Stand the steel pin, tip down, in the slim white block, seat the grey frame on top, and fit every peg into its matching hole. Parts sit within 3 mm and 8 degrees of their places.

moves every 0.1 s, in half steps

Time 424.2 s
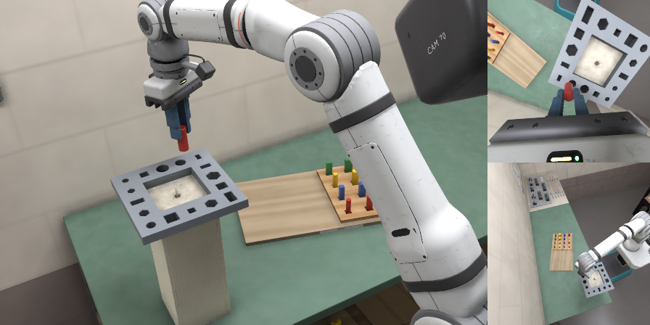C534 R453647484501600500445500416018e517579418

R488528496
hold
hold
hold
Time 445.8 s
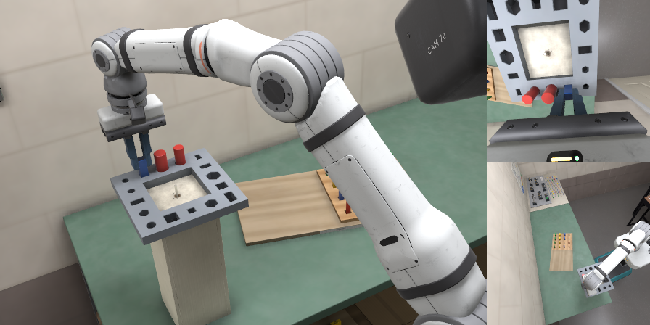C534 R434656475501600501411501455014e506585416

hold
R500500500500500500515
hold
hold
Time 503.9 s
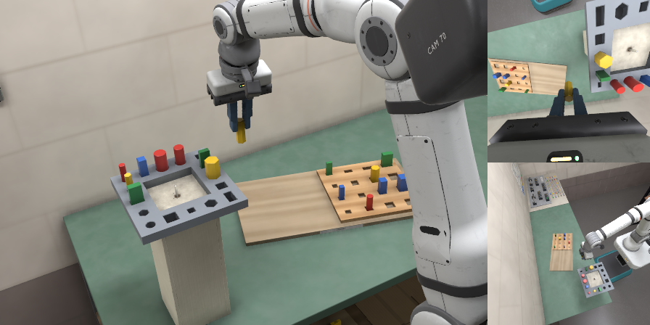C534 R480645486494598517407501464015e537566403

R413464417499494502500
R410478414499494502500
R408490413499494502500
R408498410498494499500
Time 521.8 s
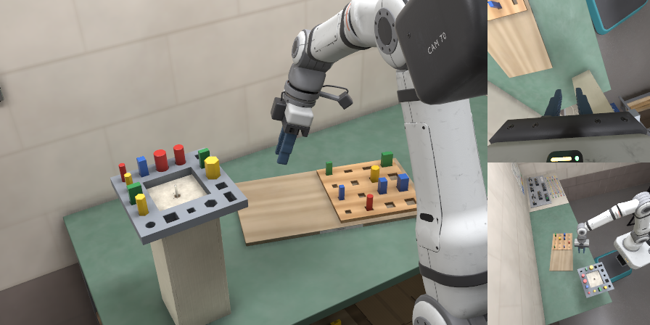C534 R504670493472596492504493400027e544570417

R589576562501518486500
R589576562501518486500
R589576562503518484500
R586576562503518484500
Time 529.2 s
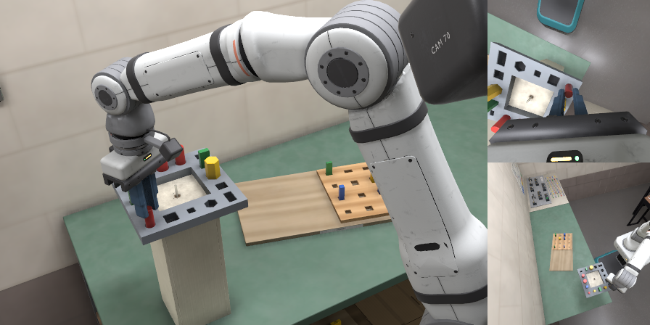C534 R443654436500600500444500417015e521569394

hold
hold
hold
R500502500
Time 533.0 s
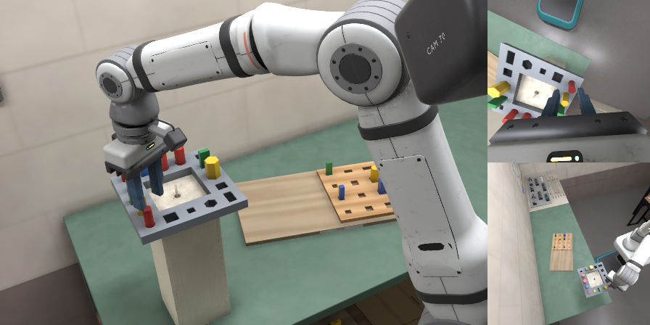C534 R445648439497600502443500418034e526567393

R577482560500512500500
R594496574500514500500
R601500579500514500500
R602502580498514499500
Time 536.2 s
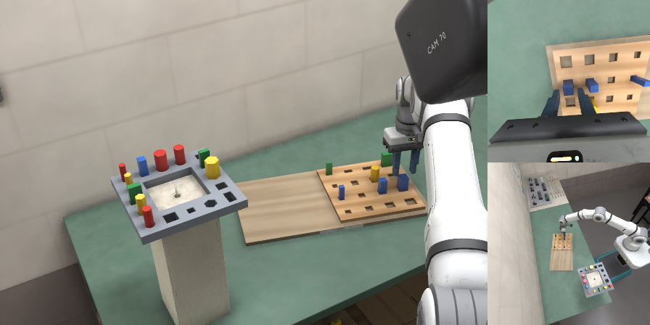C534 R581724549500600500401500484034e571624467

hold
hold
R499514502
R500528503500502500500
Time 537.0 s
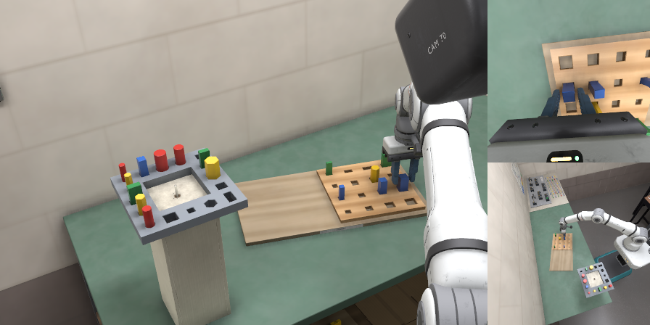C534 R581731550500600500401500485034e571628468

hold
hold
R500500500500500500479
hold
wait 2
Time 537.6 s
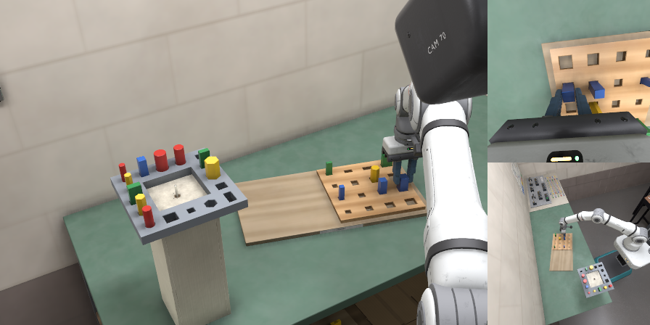C534 R581731550500600500401500485022e571628468

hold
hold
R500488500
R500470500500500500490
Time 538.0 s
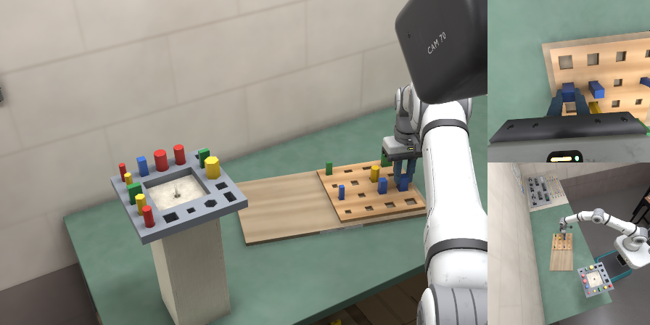C534 R581730550500600500401500485021e571628468

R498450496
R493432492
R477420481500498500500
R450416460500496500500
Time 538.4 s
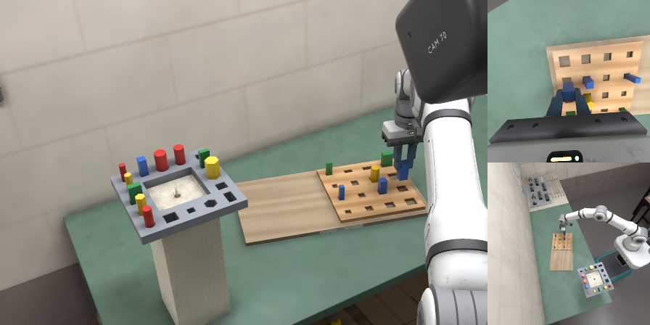C534 R579717548500600500401500484022e570618464

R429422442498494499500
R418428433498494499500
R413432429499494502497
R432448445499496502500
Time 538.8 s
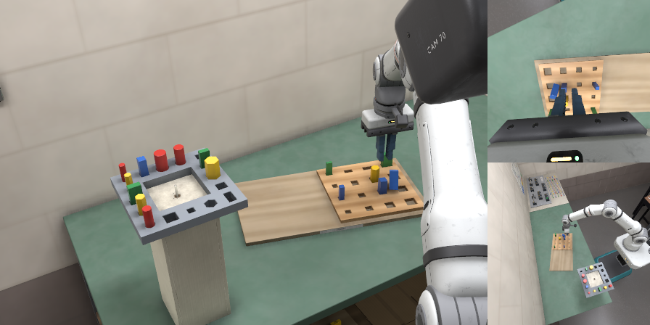C534 R562701534500600501402500480011e561597452

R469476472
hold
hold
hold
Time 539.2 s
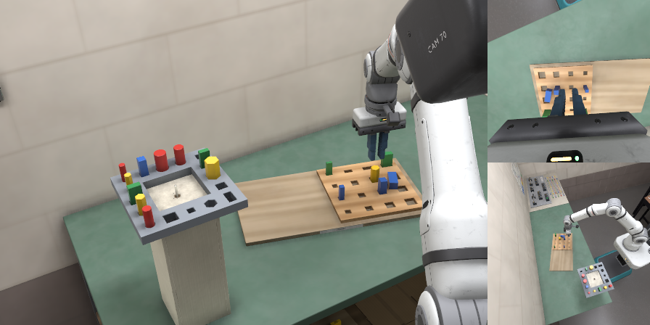C534 R559698531500600500402500479012e559594449

R508510509503504500519
R520524524506510499500
R530538540510516500500
R538550552513520500500
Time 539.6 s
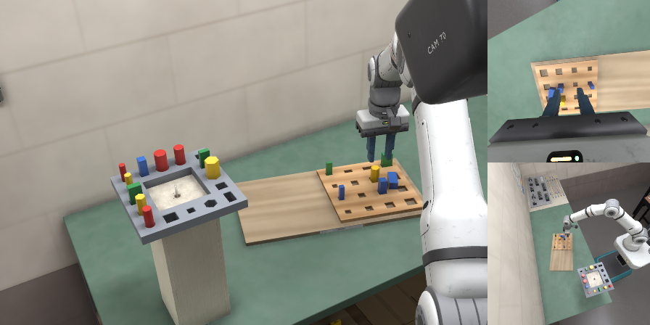C534 R562702536500600504401501486031e561597452

R549562563516526500500
R554570570517528501500
R549568563517526501500
R539560550516522500500
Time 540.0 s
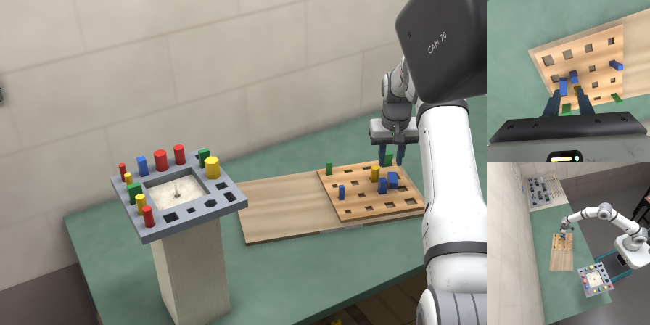C534 R573717550501599515400501506031e566611461

R525546533511514499500
R513534519507508501500
R507516508
hold
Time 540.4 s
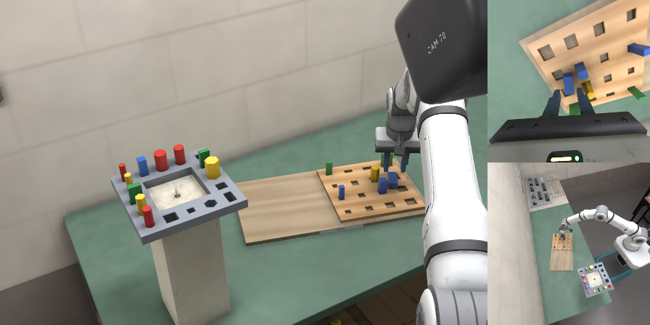C534 R576724554502598520401500513031e568617464

R500498500
R500500500
R500502500
R499512502
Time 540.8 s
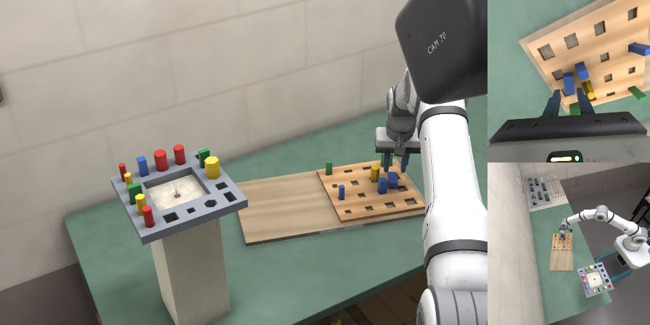C534 R576725555502598521401500513031e568617464

R497526500500498500500
R497536500
R500538500
R500532500
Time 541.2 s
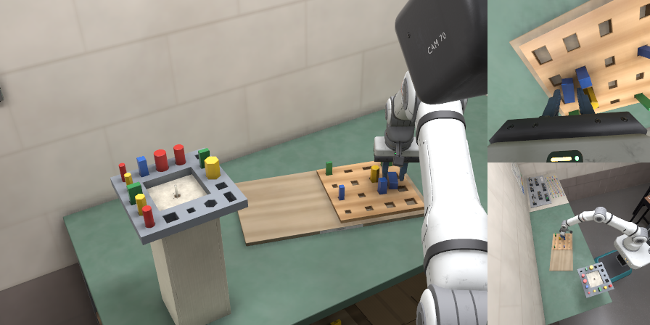C534 R576732555502598521401500512031e568621466

R500526500
R500516500
hold
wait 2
R500500500500500500481
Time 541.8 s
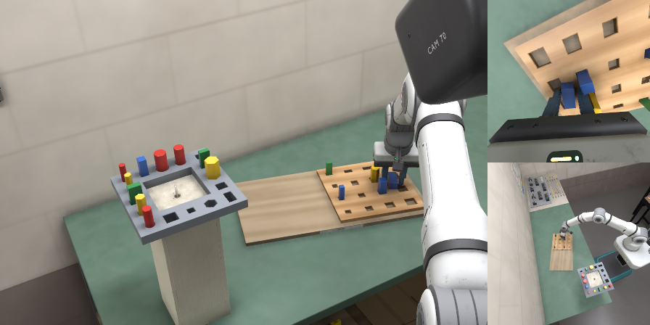C534 R576735555502598521401500512031e568624467

hold
hold
hold
hold
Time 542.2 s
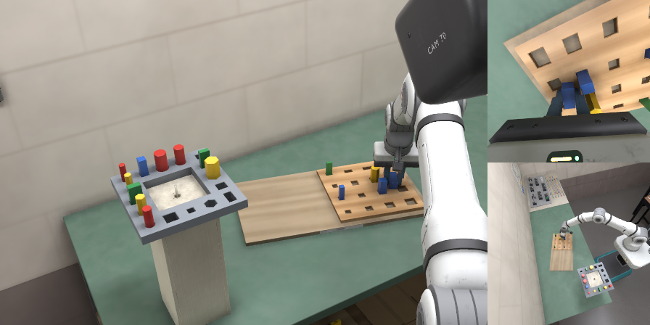C534 R576735555502598521401500512021e568624467

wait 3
R500488500
R500470500
R498450499500498500500
R498436496500494500500
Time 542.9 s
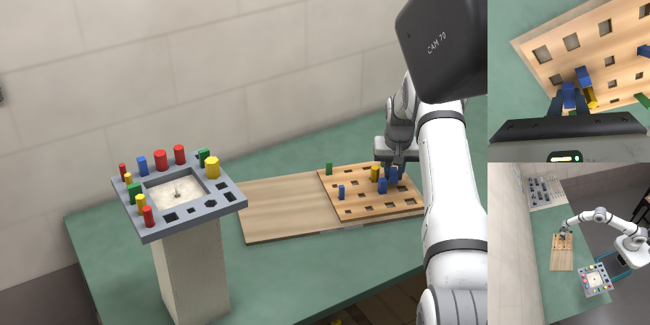C534 R576729555502598521401500511021e568620466

R492446491500482500500
R483472483498464499500
R474492479498450499500
R471498476500444500500
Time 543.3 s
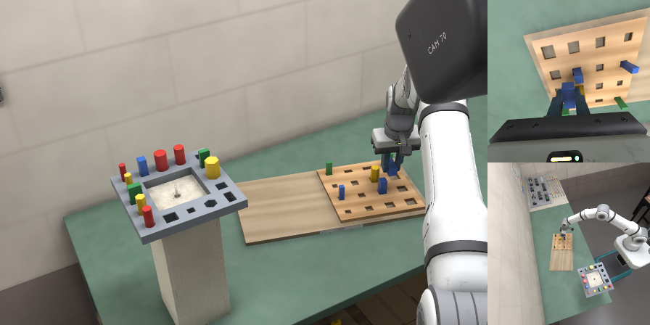C534 R572722552498598520401500487021e567613462

R469498475500442500500
R469500475500440500500
R469500475500440500500
R470500473500440500500
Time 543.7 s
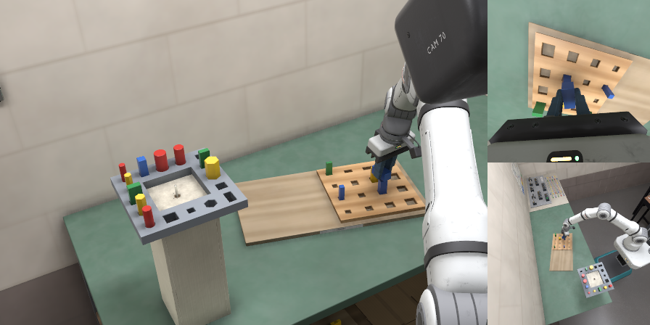C534 R566722546489598517416501445021e566610461

R471502472500440500500
R471506472500440500500
R472508474500442500500
R471510472500442500500
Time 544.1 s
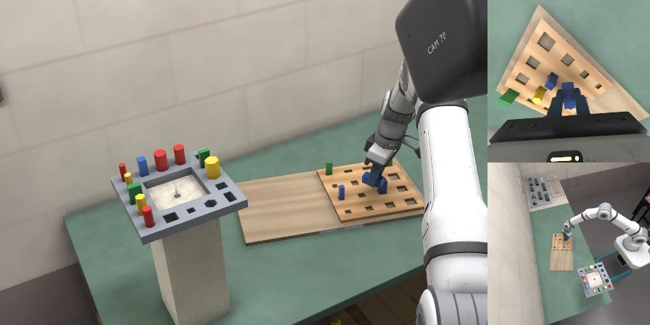C534 R559723540483598511448501414021e565609460

R471512472500440500500
R473512473500440500500
R473510473500442500500
R473510473500444500500
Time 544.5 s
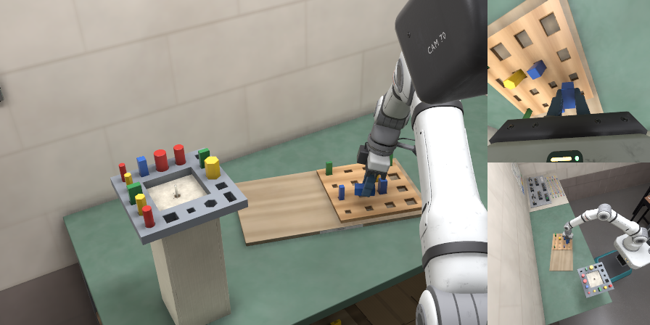C534 R553726534480598503490501400021e563609461

R478520477500454500500
R487536484498468499500
R493542492497482500500
R497532497500492500500
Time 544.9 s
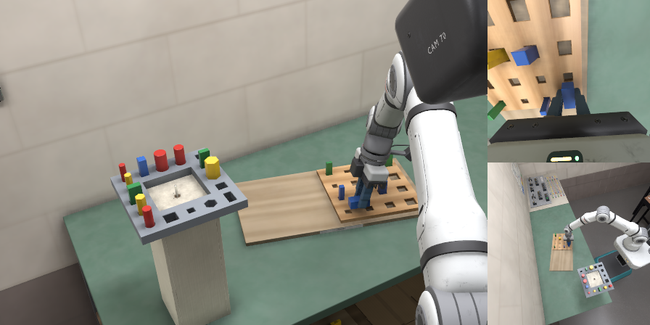C534 R550733530480598496517499401021e561614463

R500518497
hold
R500500500
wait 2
R500500500500500500513
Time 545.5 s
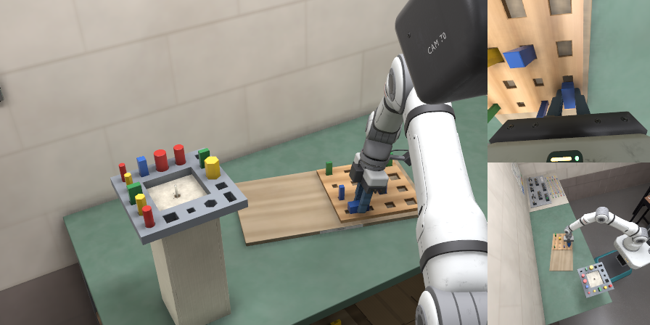C534 R550735530480598496517500402021e561615464

hold
hold
hold
R500500500
hold
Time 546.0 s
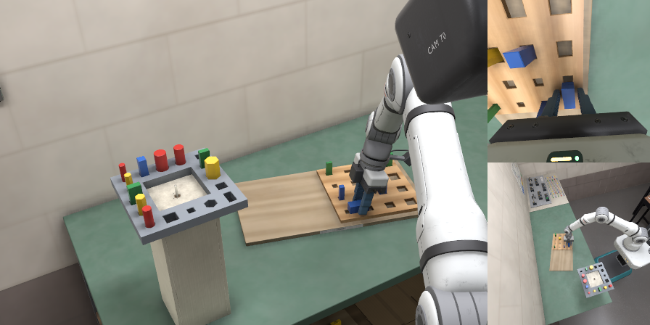C534 R550735530480598496517500402034e561615464

R500494500501500498500
R500482500501500496500
R500478500503500487500
R498488499503500474500
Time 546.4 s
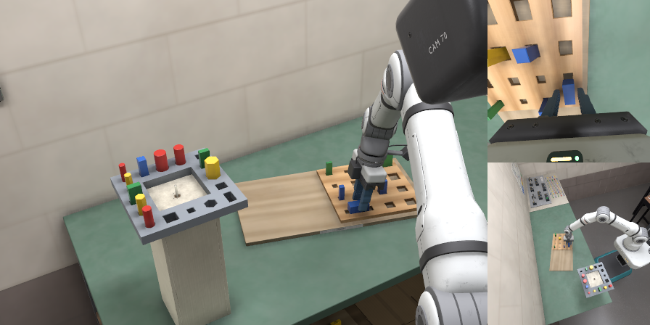C534 R550732530487599498517500402034e559612462

R497496497505500463500
R496496499508500452500
R497496497507500447500
R497498497509500445500
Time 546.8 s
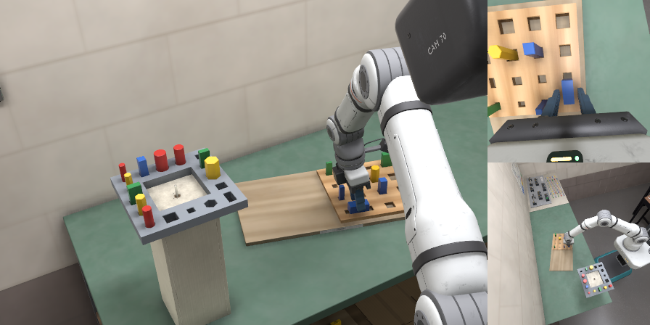C534 R549731530522597504517500402034e548610461

R497500500509500445500
R497500500509498445500
R497500500509498445500
R498502499509500445500
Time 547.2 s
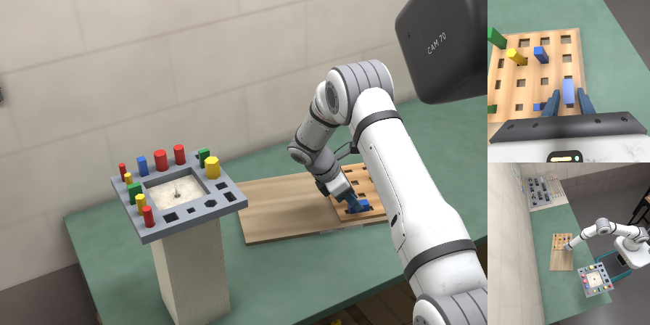C534 R549731530558581511518500402034e535616461

R498500499509500448500
R498500499508500455500
R498504499505500468500
R498512499504500480500
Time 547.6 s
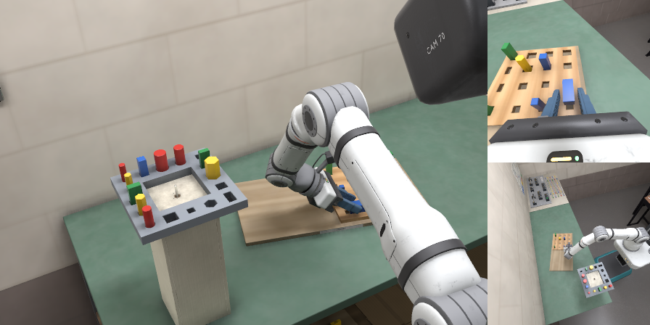C534 R548732530579560514518500402034e525627463

R498514499
R500508497501500496500
hold
R500500500
hold
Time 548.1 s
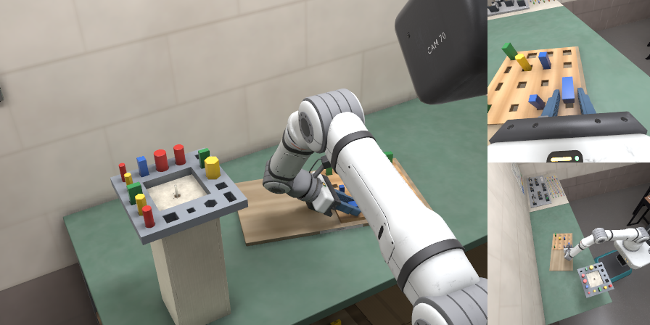C534 R548734530581557515518500402034e524630464

R502500501500500500478
hold
hold
hold
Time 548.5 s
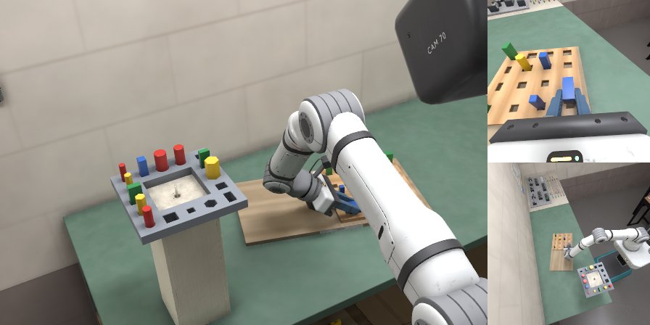C534 R548734530581557515518500402022e524630464

hold
hold
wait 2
R501490498
R501472498
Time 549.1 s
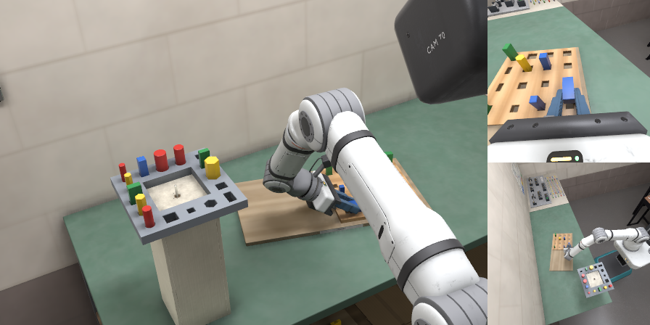C534 R548732530581557515518500402021e524630464

R497450497
R494432495500502503500
R481418482504506508500
R463410463509512518500
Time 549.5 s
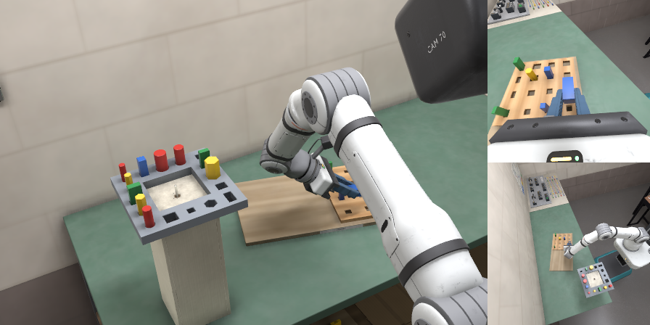C534 R545717527578561514516503401021e525618459

R445408447514518527500
R434412436515522533500
R429416432516524534500
R426416432518526535500
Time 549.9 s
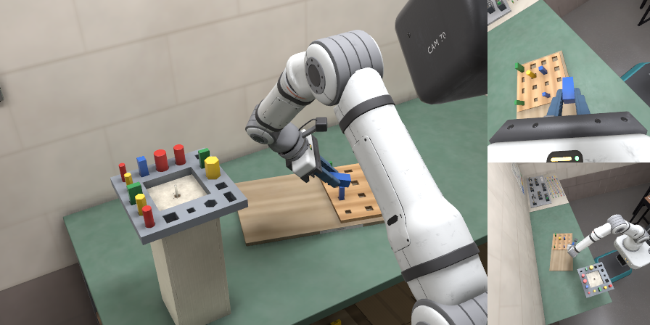C534 R531698513564576511497517401021e525596445

R426414432518526535500
R426414432515524535500
R425414434515524535500
R425414434518524535500
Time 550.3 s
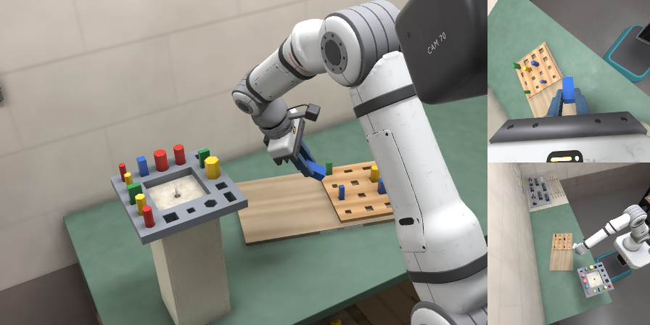C534 R515680499544589512474525407021e529579426

R425414434518524535500
R425412434517524537500
R425412437517524537500
R425412437516524534500
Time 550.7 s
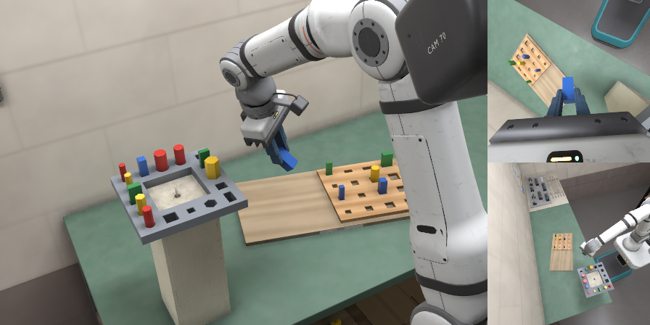C534 R500661484522596519452528417021e536568407

R424414435516524534500
R421416433517524537500
R417426428518524538500
R411442423518526538500
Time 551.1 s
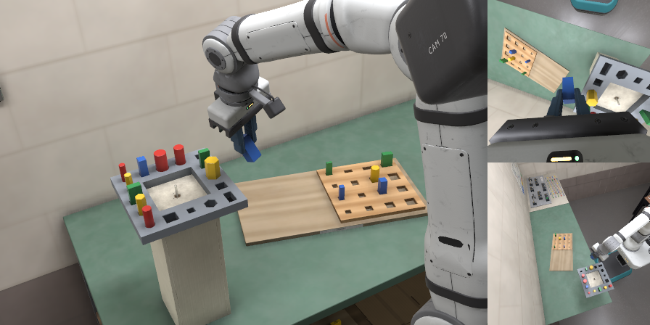C534 R483644469501595530431522431021e544562390

R405462417518526538500
R402478415518524535500
R403490413518524535500
R403496413517522537500
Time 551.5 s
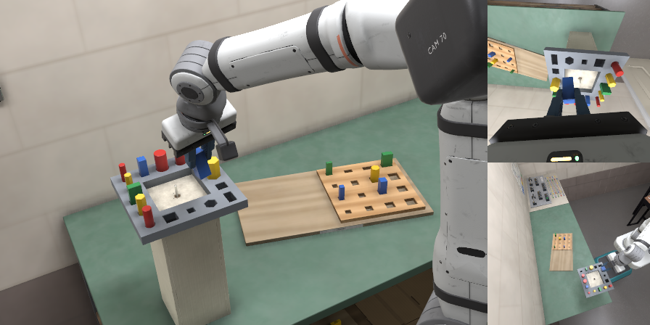C534 R462640450483588544415510448021e549560380

R416512426513518531500
R439536448510514523500
R464550471506508512500
R484548487503502505500
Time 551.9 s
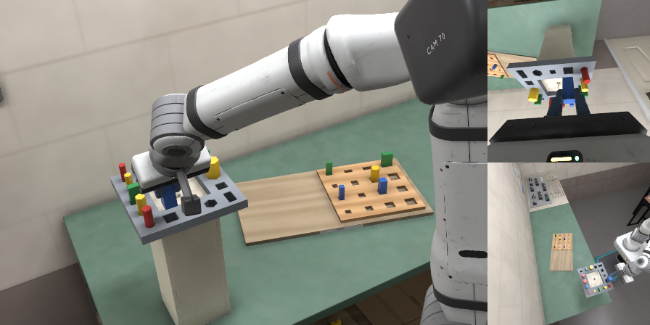C534 R451647440475582552410501456021e545561379

R497532497
R500514500
hold
hold
R501508498
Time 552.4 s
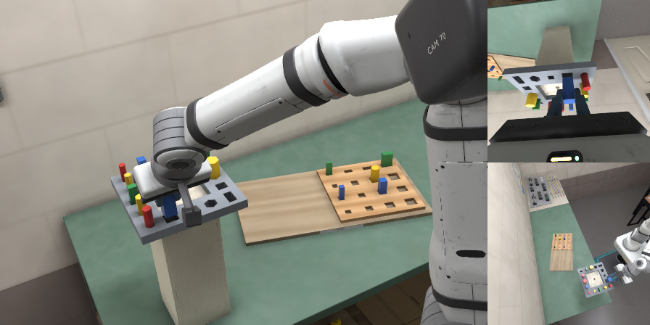C534 R451651440475582552410500456021e544561380

R501518498497500500500
R501520498
R502518501
R502520501
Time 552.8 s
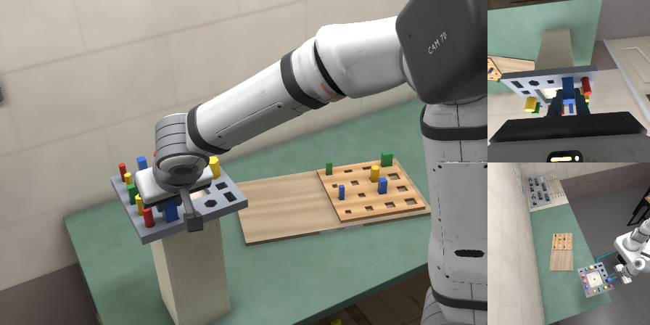C534 R451653440474582551411499455021e543561380

R502526501
hold
hold
hold
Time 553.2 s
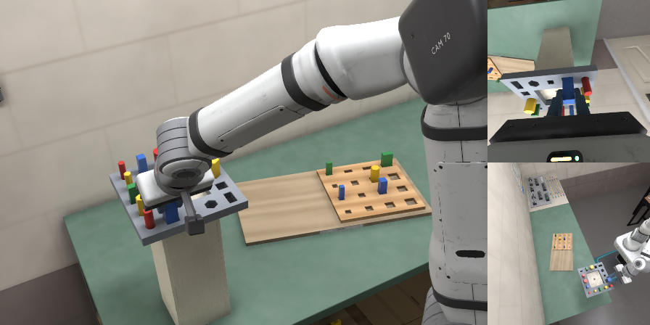C534 R451654440474581552410499455021e542561380

R500510503
R499498502
R500486500
R500478500
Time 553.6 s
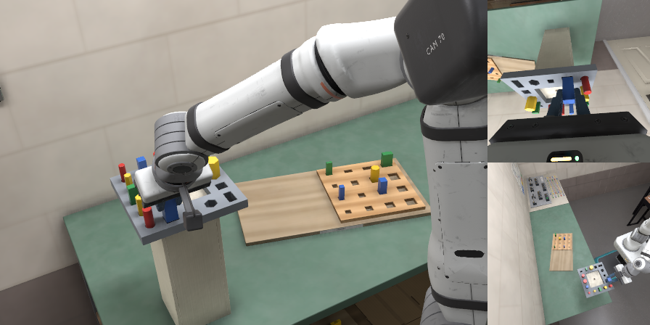C534 R451652440475582551410500456021e543561380

R502480501
hold
R500500500
hold
hold
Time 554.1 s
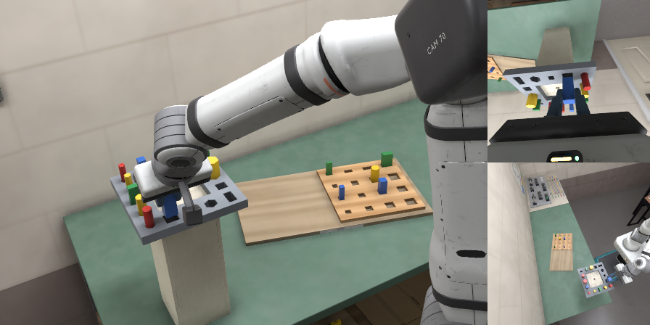C534 R451651440474582551410500456021e544561380

hold
R499508502502500501500
R499518502503500503500
R500520500
